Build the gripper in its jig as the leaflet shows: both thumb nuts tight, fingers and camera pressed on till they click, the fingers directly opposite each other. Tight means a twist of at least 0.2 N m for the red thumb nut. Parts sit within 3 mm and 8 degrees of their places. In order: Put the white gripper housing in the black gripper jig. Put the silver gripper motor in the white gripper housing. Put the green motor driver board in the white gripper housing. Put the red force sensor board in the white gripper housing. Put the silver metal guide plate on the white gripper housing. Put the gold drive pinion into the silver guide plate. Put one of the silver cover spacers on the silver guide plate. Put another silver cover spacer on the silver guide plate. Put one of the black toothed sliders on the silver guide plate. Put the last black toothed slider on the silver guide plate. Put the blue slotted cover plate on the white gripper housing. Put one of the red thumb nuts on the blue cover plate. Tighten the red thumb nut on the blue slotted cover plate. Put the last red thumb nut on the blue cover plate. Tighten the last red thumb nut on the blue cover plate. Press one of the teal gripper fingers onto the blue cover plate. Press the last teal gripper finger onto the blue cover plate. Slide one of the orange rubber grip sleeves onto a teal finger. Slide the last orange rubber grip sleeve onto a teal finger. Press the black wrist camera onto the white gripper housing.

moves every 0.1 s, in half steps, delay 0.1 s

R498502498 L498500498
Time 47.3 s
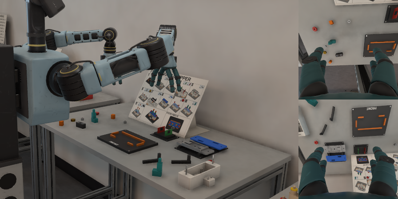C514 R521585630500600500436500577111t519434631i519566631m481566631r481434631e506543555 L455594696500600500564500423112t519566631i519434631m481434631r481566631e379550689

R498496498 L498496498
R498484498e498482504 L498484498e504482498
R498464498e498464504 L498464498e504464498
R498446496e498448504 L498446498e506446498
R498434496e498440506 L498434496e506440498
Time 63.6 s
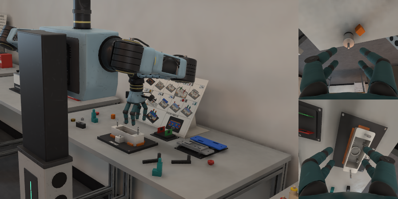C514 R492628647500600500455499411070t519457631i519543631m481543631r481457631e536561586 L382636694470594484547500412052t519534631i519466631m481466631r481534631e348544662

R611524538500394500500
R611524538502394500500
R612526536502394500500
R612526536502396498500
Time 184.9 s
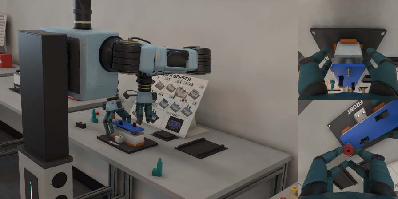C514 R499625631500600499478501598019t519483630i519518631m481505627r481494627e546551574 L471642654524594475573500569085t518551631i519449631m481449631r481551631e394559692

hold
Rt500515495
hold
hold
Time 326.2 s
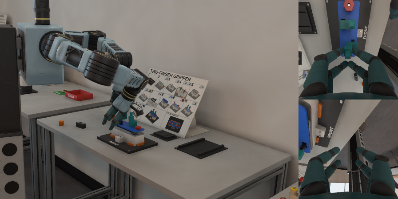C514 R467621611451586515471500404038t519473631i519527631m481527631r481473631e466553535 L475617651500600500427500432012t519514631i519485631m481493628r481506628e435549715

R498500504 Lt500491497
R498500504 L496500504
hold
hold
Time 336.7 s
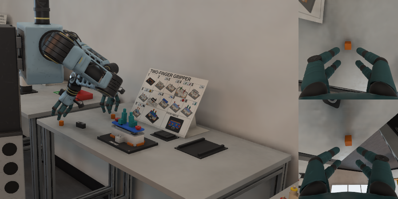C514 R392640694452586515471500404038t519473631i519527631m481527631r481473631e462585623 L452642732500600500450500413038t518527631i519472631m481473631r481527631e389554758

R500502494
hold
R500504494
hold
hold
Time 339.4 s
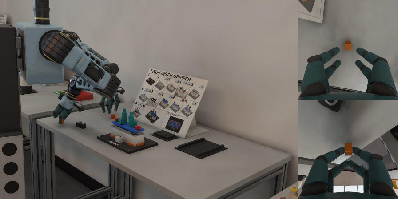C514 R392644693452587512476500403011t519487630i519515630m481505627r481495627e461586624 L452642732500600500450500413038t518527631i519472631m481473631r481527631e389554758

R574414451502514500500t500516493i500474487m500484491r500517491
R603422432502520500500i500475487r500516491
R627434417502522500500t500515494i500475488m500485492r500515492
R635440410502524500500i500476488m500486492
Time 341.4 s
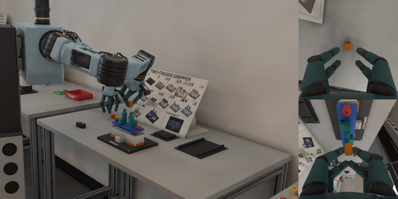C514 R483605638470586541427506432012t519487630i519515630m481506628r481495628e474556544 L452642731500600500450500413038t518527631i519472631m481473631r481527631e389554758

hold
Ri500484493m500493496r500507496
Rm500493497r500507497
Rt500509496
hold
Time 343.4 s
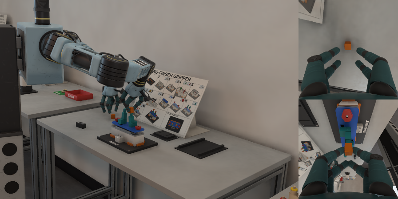C514 R483611639471586541426506433012t519487630i519515630m481506628r481495628e474557544 L452642731500600500450500413038t518527631i519472631m481473631r481527631e389554758

R500516500
R500516500
R498518500
R498516500
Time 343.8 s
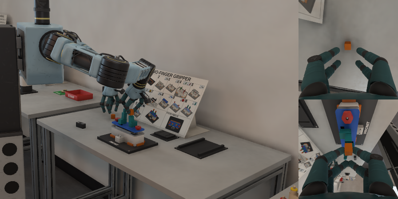C514 R483613639471586541426507433012t519487630i519515630m481506628r481495628e474558545 L452642731500600500450500413038t518527631i519472631m481473631r481527631e389554758

hold
hold
hold
L500520500500498500500
L502536500
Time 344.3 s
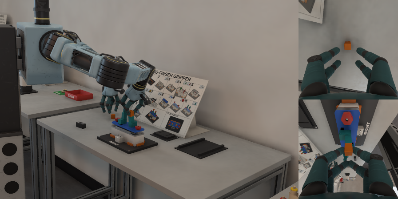C514 R483614639471587541426507433012t519487630i519515630m481506628r481495628e474558545 L452642731500600500450500413038t518527631i519472631m481473631r481527631e389554758

L502546502
L500542502
hold
hold
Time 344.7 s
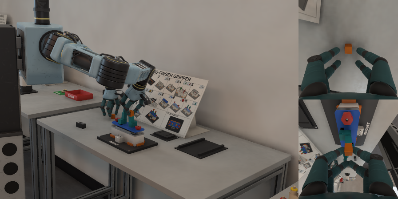C514 R483614639471587541426507433012t518486630i519515630m481506628r481495628e474558545 L453648732499600500451499413038t518527631i519472631m481473631r481527631e391557757

L498506500
hold
hold
hold
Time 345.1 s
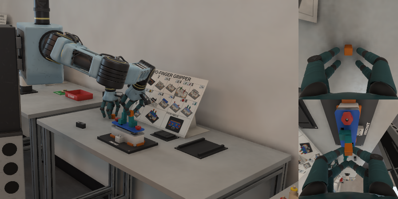C514 R483614639471587541426507433012t518486630i519515630m481506628r481495628e474558545 L453649732500600500451500413038t518527631i519472631m481473631r481527631e391557757

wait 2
L500502498
L500502496
hold
L500500498
hold
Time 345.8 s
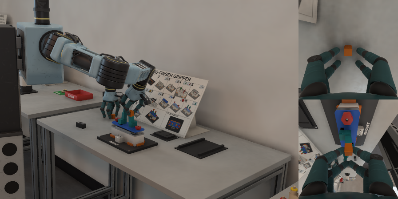C514 R483614639471587541426507433012t518486630i519515630m481506628r481495628e474558545 L453649731500600500451500413038t518527631i519472631m481473631r481527631e391557757

hold
R498502500t500505498i500491496m500496498r500504498 L498502500500498498500t500489500i500512500m500512500r500488500
R498500500t499500500i500500499m500499500r500499500 L498502502
Rt500498500i500502500m500502500r500498500 Lt500488500i500512500m500512500r500488500
R498496500t500496500i500504500m500504500r500496500 Lt500496499i500507498m500507498r500493498
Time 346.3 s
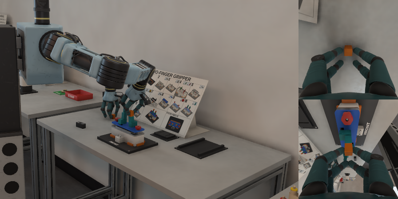C514 R483614639471587541426507433015t518485630i519517630m481507628r481493628e474558545 L453649732500600500452500413017t518516631i519483631m481483631r481517631e391557757

R498480500t501489500i500510500m500513501r500487501 Lt500487495i500521491m500521491r500479491
R494460498t500476500i500524500m500527503r500473503 L498498500t500481491i500529484m500529484r500472484
R483442483t500473501i500526501m500533503r500467503 L498482500i500527486m500524487r500476487
R467438463m500527502r500473502 L500466494r500482490
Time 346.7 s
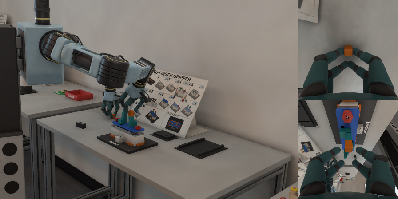C514 R483611639471586541426507433044t519469631i519530631m481523630r481477630e474557544 L453649732500600500452500412011t518514630i519486630m481495627r481505627e391557757

R443468430t500491500i500510500 L518448469500504500500t500484493i500525487m500516491r500484491
R421510402 L539438439498508500500i500524488r500485492
R416554383 L557432406498514502500t500485494i500523489m500515492
R423580382m500502500r500498500 L567428385498516502500m500514493r500486493e589478463
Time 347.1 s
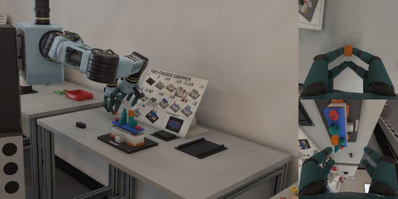C514 R474608626472587541426507433072t518455631i519545631m481544631r481456631e463551532 L458640725501600499449500414011t518514630i519486630m481495627r481505627e394554756

R445586402 L568428369498518502500t500486494i500522490
R467578427 L562428362498518502500m500513493r500487493
R485554457 L555428356498518502500t500487495i500521491r500488494
R494532477 L547430353498516502500i500520491m500512494
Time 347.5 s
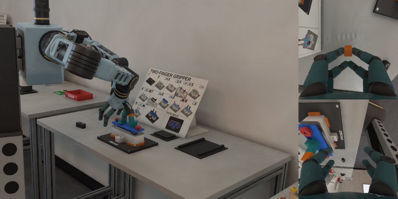C514 R467620613471586541426507433073t518455631i519545631m481545631r481455631e453546525 L468629704499600499441498419012t518513630i519486630m481495628r481506628e410551748

L537430348496516502500t500488495m500511494r500489494
L527430348496516502500i500519491
L520432345496518502500t500489495i500519492m500510495r500490495
L512432344498516500500i500518492
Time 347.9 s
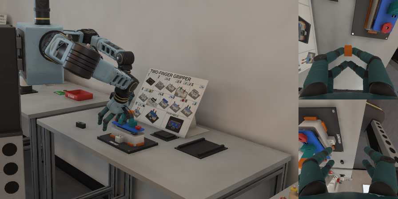C514 R467621611471586541426507433073t518455631i519545631m481545631r481455631e453546525 L474619684498600498435497424012t518514630i519486630m481495628r481506628e420549740

L504434346498516500500
L495440353498516500500t500489496
L493468385i500519492
L492496421498508500500
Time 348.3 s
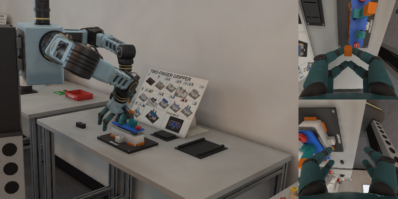C514 R467621611471586541426507433073t518455631i519545631m481545631r481455631e453546525 L476609660497600498429496430012t518514630i519486630m481494628r481506628e431546725

L495512460
L495512484498502500500
hold
hold
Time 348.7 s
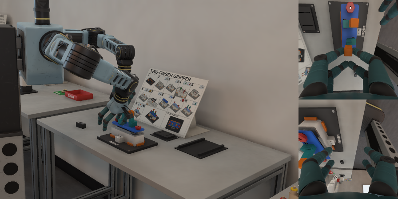C514 R467621612471586541426507433073t518455631i519545631m481545631r481455631e453546525 L475609653497600497427495432012t518514630i519486630m481494628r481506628e434546718

Li500517492m500509495r500491495
hold
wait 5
L498504502500500502500
L498508504502502504500
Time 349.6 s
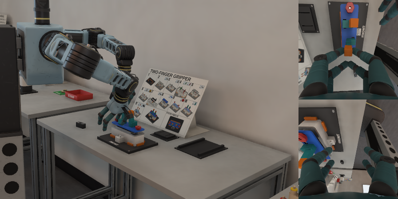C514 R467621611471586541426507433073t518455631i519545631m481545631r481455631e453546525 L475609653497600497427495432012t518514630i519486630m481494628r481506628e434546718

L498512502502502506500
L498516502
L498516500
L496518500
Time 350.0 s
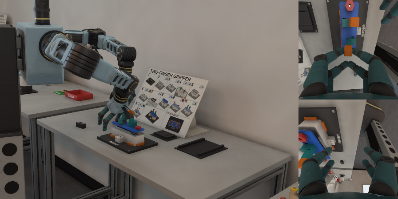C514 R467621611471586541426507433073t518455631i519545631m481545631r481455631e453546525 L475611653494600497426494433012t518514630i519486630m481494628r481506628e435547717

L496518500
L496518502
L496518502
L496516502
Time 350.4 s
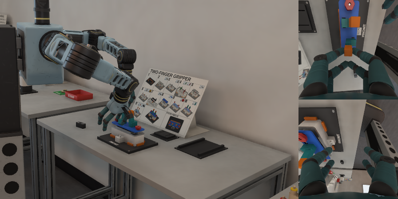C514 R467621611471586541426507433073t518455631i519545631m481545631r481455631e453546525 L475614653494600497426494433012t518514630i519486630m481494628r481506628e435549716

L496516502
L496516500
L496516500
hold
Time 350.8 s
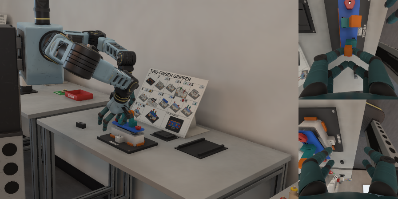C514 R467621611471586541426507433073t518455631i519545631m481545631r481455631e453546525 L475616653494600497426494433012t518514630i519486630m481494628r481506628e435550716

hold
hold
L498502502t500491496i500514494m500508496r500492496
Lt500497499i500505499m500503499r500497499
L498500502t500501500i500499500m500499500r500501500
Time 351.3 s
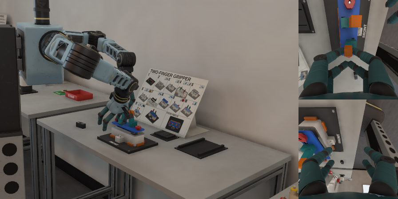C514 R467621611471586541426507433073t518455631i519545631m481545631r481455631e453546525 L475617653494600497426494433012t518514630i519485630m481494628r481506628e435550716

L498496502t500503500i500497500m500497500r500503500
L496480502t500505500i500495500m500495500r500505500
L496464504t500506501i500495500m500490502r500509502
L497450516i500497500m500490502r500510502
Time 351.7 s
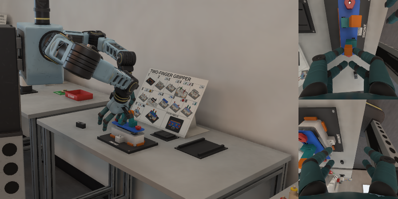C514 R467621611471586541426507433073t518455631i519545631m481545631r481455631e453546525 L475614653494600497426494433022t518519630i519481631m481489628r481511628e435549717

L495446534t500502500m500491502r500509502
L494458576r500506502
L491472616m500496501r500504501e460474583
L483484649
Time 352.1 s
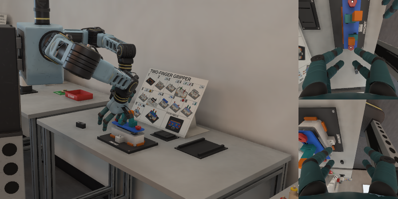C514 R467621611471586541426507433073t518455631i519545631m481545631r481455631e453546525 L475607661494600497426494433025t518521630i519479631m481481630r481519631e431545724

L472490662t500500501
L461492666
L452492663
L442492660
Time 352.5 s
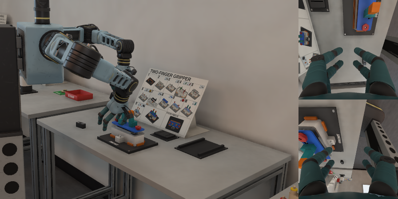C514 R467621612471586541426507433073t518455631i519545631m481545631r481455631e453546525 L471605683495600497426494433025t518521631i519479631m481480631r481520631e422543738

L432492657
L422492653
L413492648
L401492641
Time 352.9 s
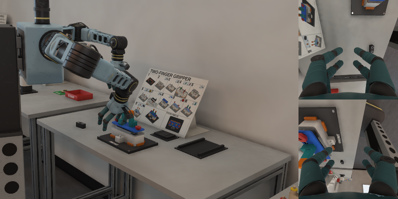C514 R467621611471586541426507433073t518455631i519545631m481545631r481455631e453546525 L459604710495600497426494433025t518521631i519479631m481480631r481520631e398543755

L390490632
L383490622
L381490609
L393494588
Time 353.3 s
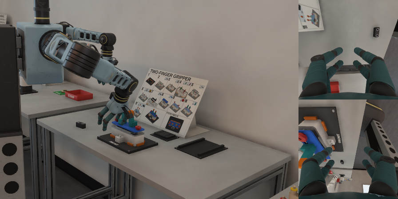C514 R467621612471586541426507433073t518455631i519545631m481545631r481455631e453546525 L444602727495600497426494433025t518521631i519479631m481480631r481521631e380543760

L413496566
L443498540
hold
hold
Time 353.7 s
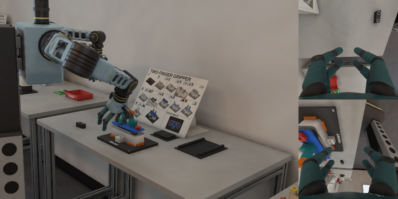C514 R467621612471586541426507433073t518455631i519545631m481545631r481455631e453546525 L431601737495600497426494433025t518521631i519479631m481480631r481521631e361544760

hold
L498502500
hold
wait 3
L498502498
